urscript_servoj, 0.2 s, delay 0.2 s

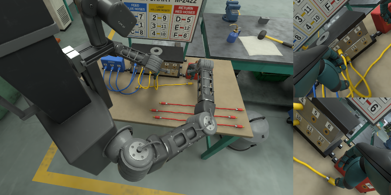R joints 70 20 -62 60 70 -60 -16, 719 -84 920, 5 -3 -100, 68 73 2, 28, tips 15 25 125, 24 68 125, 6 68 125, -10 41 66. L joints 83 26 -86 107 49 -110 105, 519 76 964, -2 8 -100, -85 -53 -2, 28, tips 15 -25 124, 24 -68 125, 7 -68 125, -10 -40 66. Torso joints 305. Base. Camera -6 -341 1652, 42 40 -82, 69 -73 0
servoj([1.2150, 0.3534, -1.0832, 1.0480, 1.2155, -1.0412, -0.2792]) # right
rq_move(181) # right
set_thumb([0.015, 0.025, 0.125]) # right
set_index([0.024, 0.068, 0.125]) # right
set_middle([0.006, 0.068, 0.125]) # right
set_ring([-0.010, 0.041, 0.066]) # right
servoj([1.4460, 0.4459, -1.5003, 1.8752, 0.8510, -1.9202, 1.8281]) # left
rq_move(181) # left
set_thumb([0.015, -0.025, 0.124]) # left
set_index([0.024, -0.068, 0.125]) # left
set_middle([0.007, -0.068, 0.125]) # left
set_ring([-0.010, -0.040, 0.066]) # left
set_torso([0.305])
set_base([0.000, 0.000, 0.0000])

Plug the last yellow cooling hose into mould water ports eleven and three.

servoj([1.2227, 0.3266, -1.0850, 1.0009, 1.2050, -1.0193, -0.2890]) # right
set_index([0.024, 0.069, 0.125]) # right
set_middle([0.006, 0.069, 0.125]) # right
servoj([1.4500, 0.4421, -1.5008, 1.8618, 0.8554, -1.9211, 1.8347]) # left
set_ring([-0.010, -0.041, 0.066]) # left
set_base([0.000, 0.000, 0.0001])
